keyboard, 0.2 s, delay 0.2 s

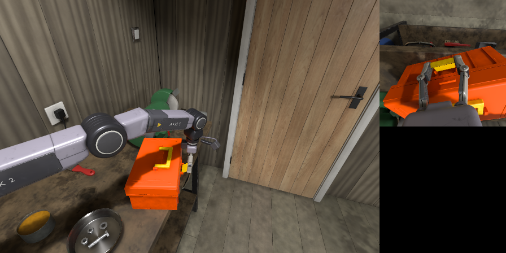R -1 492 510, -9 100 0, -2 -1 -100, 42. Camera 588, 0 53 85, 100 0 0

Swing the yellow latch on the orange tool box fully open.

> f6 l1 x3
